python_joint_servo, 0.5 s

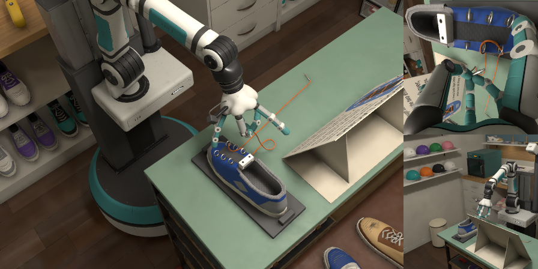R joints -10 -1 104 -5 52 -120, 595 81 130, 42 1 -91, -61 75 -27, 2, tips 0 -8 134, 101 -33 138, 7 8 134, -6 6 134, -101 -33 139. Torso joints 454. Base. Camera 1087 -420 1114, -48 33 -81, 66 75 -8
arm.servo_j([-0.177, -0.018, 1.823, -0.079, 0.903, -2.089])
arm.gripper.move(0.002)
arm.move_thumb(0.000, -0.008, 0.134)
arm.move_index(0.101, -0.033, 0.138)
arm.move_middle(0.007, 0.008, 0.134)
arm.move_ring(-0.006, 0.006, 0.134)
arm.move_little(-0.101, -0.033, 0.139)
torso.move(0.454)
base.move(0.000, 0.000, 0.000)

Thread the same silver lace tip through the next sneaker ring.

arm.servo_j([-0.044, -0.151, 2.034, -0.050, 0.633, -2.087])
arm.gripper.move(0.000)
arm.move_thumb(0.000, -0.004, 0.131)
arm.move_middle(0.003, 0.004, 0.131)
arm.move_ring(-0.002, 0.003, 0.131)
arm.move_little(-0.101, -0.033, 0.138)
